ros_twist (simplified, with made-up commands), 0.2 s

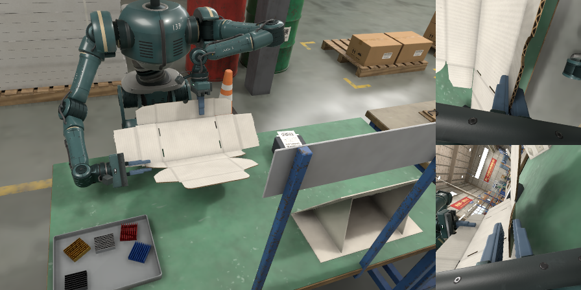R 536 -156 882, 5 100 -1, 64 -4 -77, 16. L 370 92 955, 35 -2 -93, -93 3 -35, 3. Base. Camera 1344 -278 1679, -69 32 -65, 36 93 9

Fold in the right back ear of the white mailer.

right_twist: {linear: {x: 0.001, y: -0.002, z: -0.001}, angular: {x: 0.00, y: 0.03, z: -0.01}}
right_gripper: {position: 0.026}
left_twist: {linear: {x: -0.001, y: -0.003, z: -0.001}, angular: {x: 0.00, y: 0.00, z: 0.00}}
left_gripper: {position: 0.000}
cmd_vel: {linear: {x: 0.000, y: 0.000}, angular: {z: 0.00}}
